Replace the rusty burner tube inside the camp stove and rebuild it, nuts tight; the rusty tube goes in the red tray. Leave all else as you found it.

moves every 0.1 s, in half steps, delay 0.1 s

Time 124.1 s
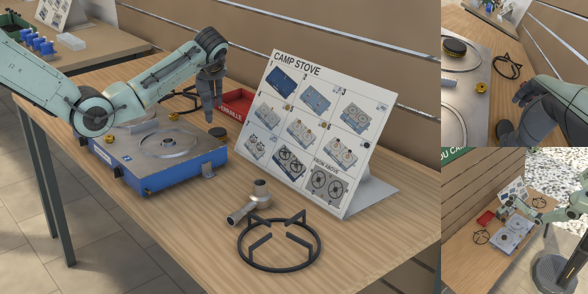C529 R476662601501600500495500600074t519510649i527602650m505603650r483603646e414630524

R399482525499510503500
R399488525500510500500
R398492523501512502500
R396494524499512503500
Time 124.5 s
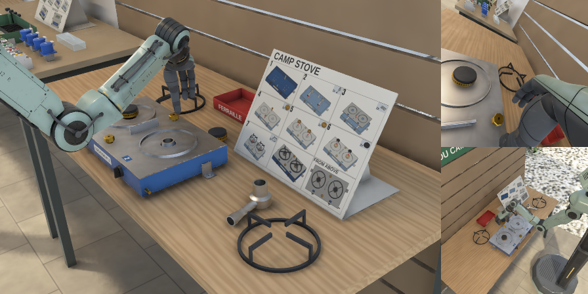C529 R454659606501600500504500600074t519510649i527602650m505603650r483603646e400638523

R399494525498510501500
R399494525500510500500
R403494524501510502500
R410494521501510502500
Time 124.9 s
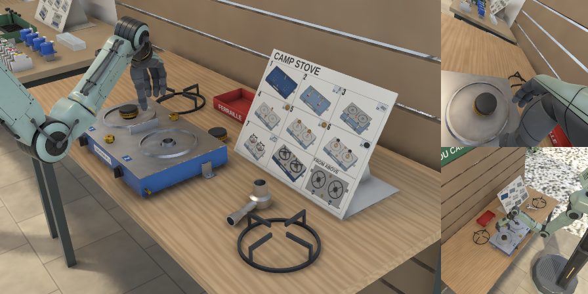C529 R431657611501600500512500599074t519510649i527602650m505603650r483603646e387643522

R430496517501508502500
R453498511501504502500
R477498506
R492500503
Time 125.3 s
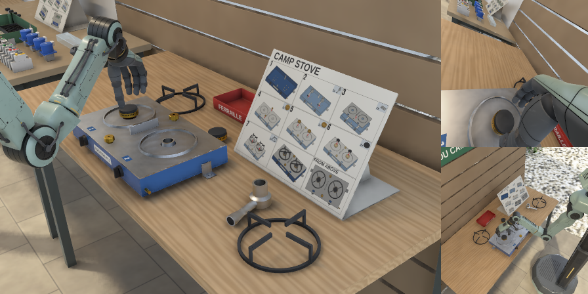C529 R420656614500600500516500599074t519510649i527602650m505603650r483603646e382645521

hold
hold
R502516499500502500500
R502532499t500502500i500499500m500498500r500499500
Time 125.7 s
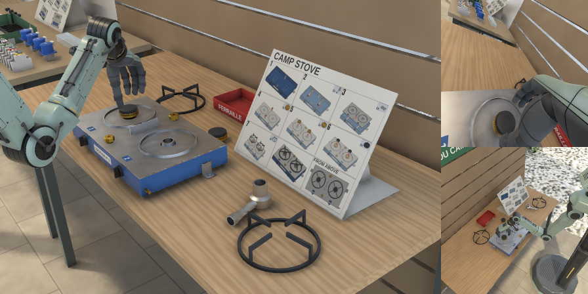C529 R420658614500600500517500599074t519510649i527602650m505603650r483603646e381645521

R500538500t500506500i500495500m500495500r500495500
R500538500t500509500i500492500m500492500r500492500
R500536500t500510500i500490500m500490500r500490500
R499532498t500510500i500490500m500489500r500489500
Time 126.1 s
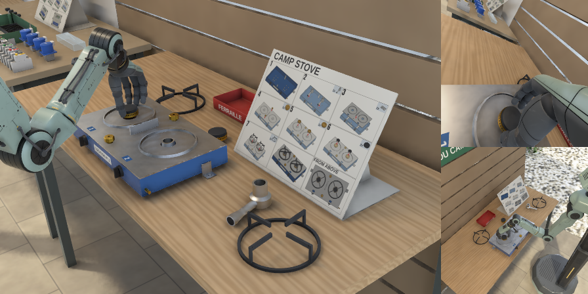C529 R420666614500600500517500599057t519519649i527594650m505594650r483595646e379646518

R499518498t500510500i500490500m500489500r500489500
Rt500501499i500498499m500500499r500495500
Rt501511498i500494499m501498499
Rt502521496i499489498m501496498
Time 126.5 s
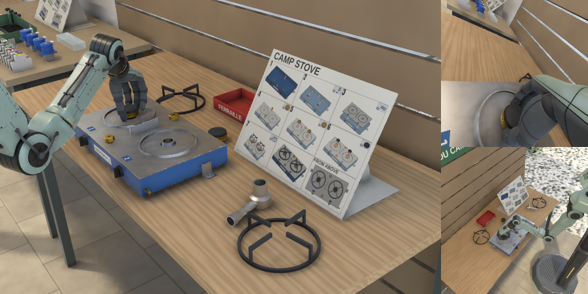C529 R420668614500600500517500599052t519520648i528591650m505591650r483586646e379647517

R500502500t502523496i499487498m501494499
Rt502524495i499485497m500491498r500499500
R501500502i499484497r500498500
R503484501500498500500
R511466503500496500500
R540464512500486500500
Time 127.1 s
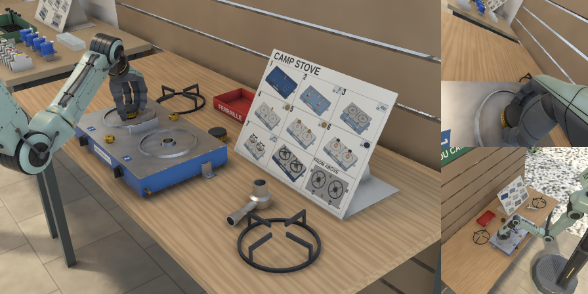C529 R420666614500600500516500599050t520522648i527590650m505590650r483585646e380646518

R568476520500476500500
R588488525500470500500
R595496527500468500500
R591500527500470500500
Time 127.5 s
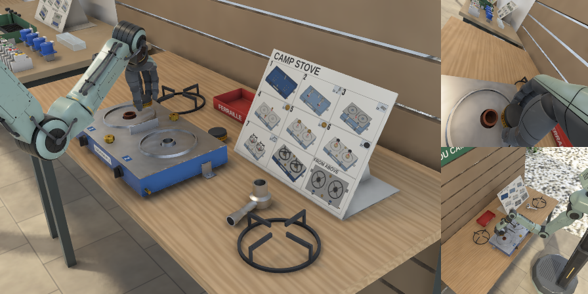C529 R436662619500600500497500600050t520522648i527590650m505590650r483585646e395638529

R583502523502472499500
R574504520502474499500
R565510518502478499500
R559516518501480497500
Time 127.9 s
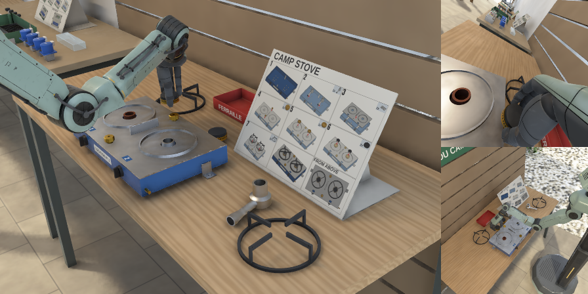C529 R454664624499600500475500597050t520522648i527590650m505590650r483585646e410625537

R546534512499484498500
R526558508502490499500
R511568503
R504562501
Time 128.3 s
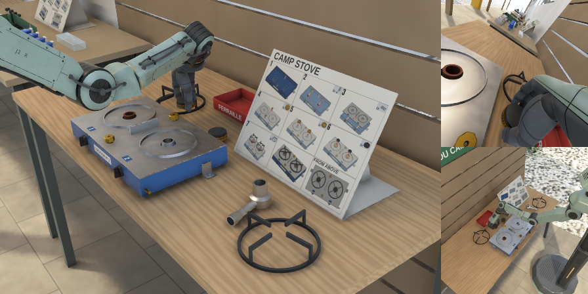C529 R463674627499600500465500594050t520522648i527590650m505590650r483585646e416618541

R500546500
R497532499499500498500t500522495i500486497
R498520501t500511498i500493499m501496499
R498510501t501500500i499500500m500500501
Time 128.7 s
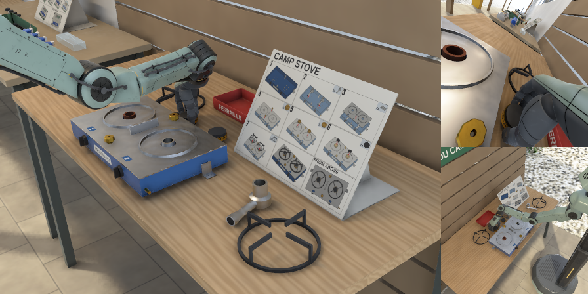C529 R463684627500600500465500594050t519522648i528590650m505590650r483585646e417618541

Rt501500500i499501500m500501500r500501500
Rt501500500i500501500
Rt501500500i500501500m500501499r500502500
R500502500t500499500i500501500m500502500r500502500
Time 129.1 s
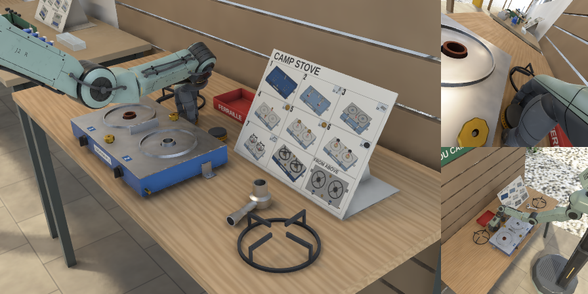C529 R463684627500600500465500594054t520520648i527592650m505592650r483585646e416618541

Rt500495500i500505500m500505500r500506500
Rt499491500i500508500m500508500r500511500
Rt500494500i500506500m500506500r500512500
Ri500502500
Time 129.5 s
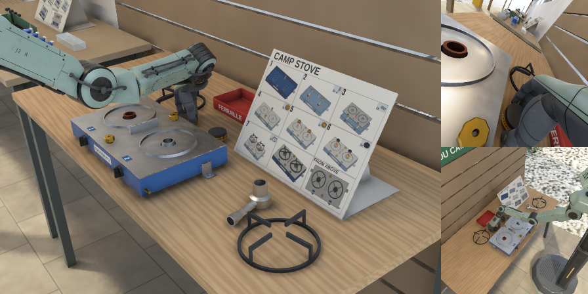C529 R463684627500600500465500594067t519513648i527599650m504599650r483595646e416618541

R500490500m501500500
R500472500
R499454498
R499442496t500501500
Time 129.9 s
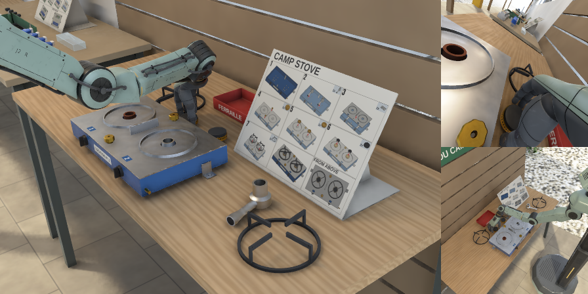C529 R463680627500600500465500594069t520512648i527600650m505600650r483600646e416619541

R494434494500504500500t500504500i500497500m500497500r500497500
R485426486500508500500t500508500i500494500m500493500r500493500
R475432475499512503500t500510500i500491500m500491500r500490500
R467454465499516503500t500509500i500495500m500495500r500495500
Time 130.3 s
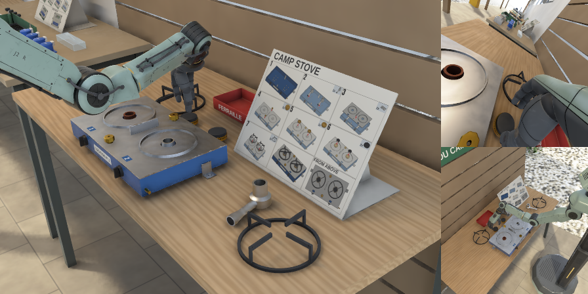C529 R461665624501600501469500595059t520518648i527595650m505595650r483595646e413624537

R460478456498520501500t500503500i500495500m500495500r500495499
R455488452498522501500t500502500i500496500m500496500
R449494447499524503500t499500500i500498500m500499500
R443500441499528503500t500508499i500495499m500498499
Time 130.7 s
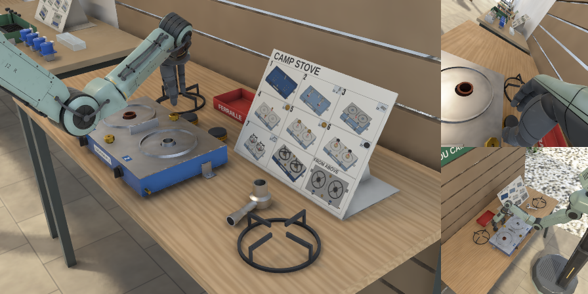C529 R451659615500600501485500599046t520523648i527588650m505588650r483589645e402635528

R438500434498530501500t500501500i500499500m500499500
R435500431498532501500t500504500i500497500m500498500
R431500430498534501500t500498501i500501501m500500501
R430500428498534501500i500501500
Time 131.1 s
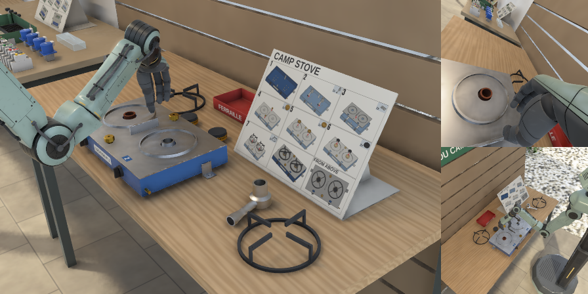C529 R438659600500600501509499600040t520527648i527586650m506587650r483588645e386646514

R429500426499534503500
R429500426499534503500t500499500
R434500429498532501500
R439498436498530501500
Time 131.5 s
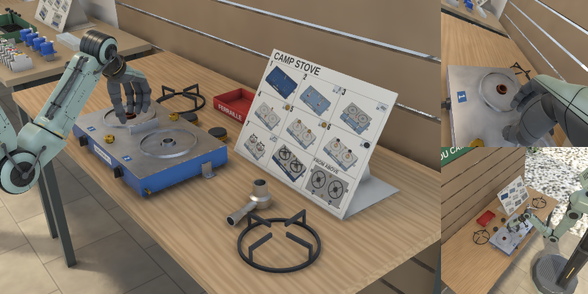C529 R422658584500600501535499594043t520525649i527587650m506588650r483588645e369651498

R452500451498524501500
R468502466498516501500
R484502482
hold
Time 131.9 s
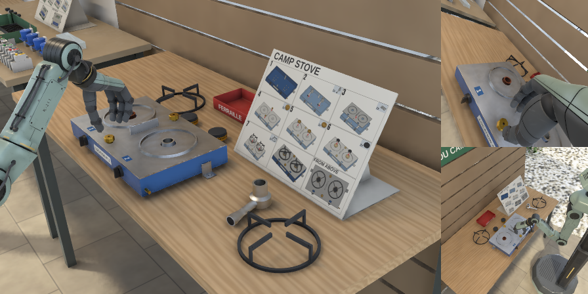C529 R413658574501600501549499587044t519525649i527587650m506588650r483588645e361652489

hold
hold
R502514499
R506526498t500502500i500498500m500498500r500499500
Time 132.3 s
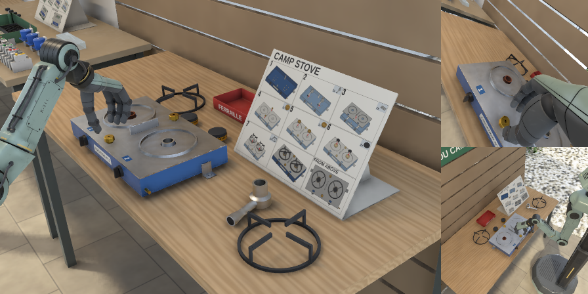C529 R413658574500600500549499587044t520525649i527587650m506588650r483588645e361652488

R503532497t500506500i500495500m500494500r500495500
R502532499t500509500i500492500m500491500r500492500
R500530500t500511500i500490500m500490500r500490500
R500526500t500511500i500489500m500489500r500490500
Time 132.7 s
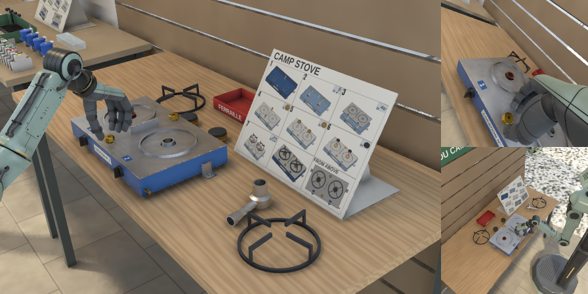C529 R413665573500600500549500587029t520532649i527580650m506580650r483582645e359652485

R500514500t500510500m500494500r500490500
Rt500499499i500501499m500494499r500496500
Rt501509497i500493498m500498499r500495500
Rt502523492i499484495m500494497r500496500
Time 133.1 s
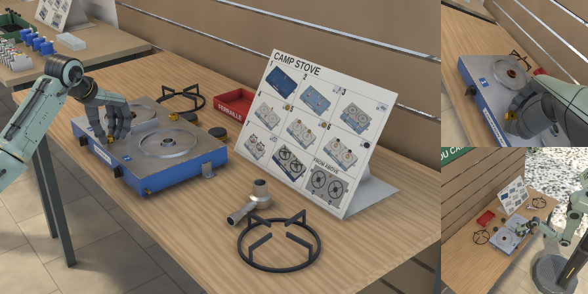C529 R413668573500600500549500587020t519536649i527578650m505572650r483572645e358652484

Rt504536485i499476492m500491495
Rt505540482i499475490m500490495
R502502499500496500500t505539483i499474490
R502502499500472500500
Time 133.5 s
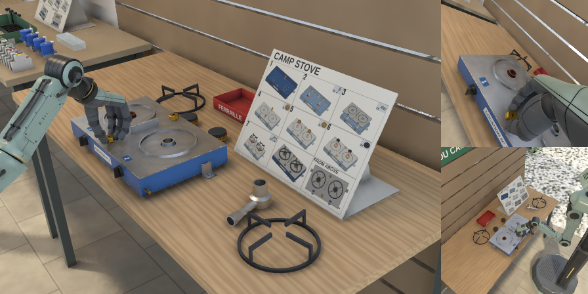C529 R413668573500600500549500587016t519539648i528576650m505571649r483568645e358652484

R503502501498448501500
R503502501498434501500
R503502501500428500500
R503502501500428500500
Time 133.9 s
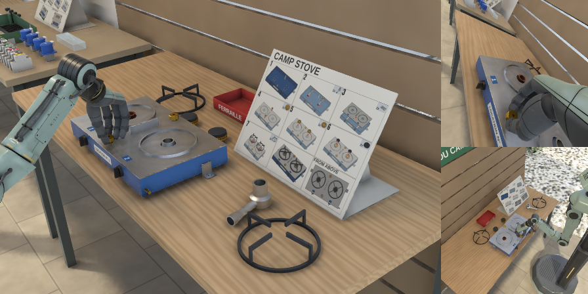C529 R413668573500600500510500599015t520540648i528576650m504571649r483568645e363652490

R501502502498430501500t503532487i498478492m501492496
R501500502501454502500t501514496i499491498m501496499
R499500504501488502500t500499500i501500500m501500500
R498500507503510501500i501500500m500501500r500501500
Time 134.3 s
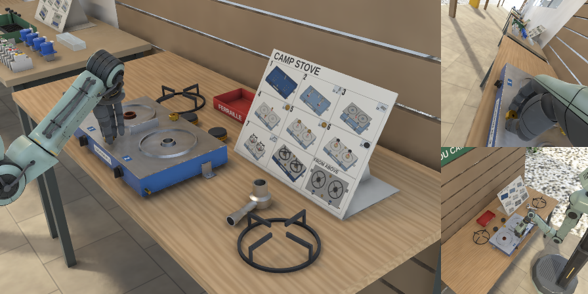C529 R413668573500600501471499596017t520539648i528577651m504572650r483568645e370651496

R497500509507520502500i500501500r500502500
R497498511509524501500t500502499m499502500r500502500
R498498513507524502500t501502499i500503500m500503500r500503500
R508500523504518501500t501500499i500506500m500507500r500507500
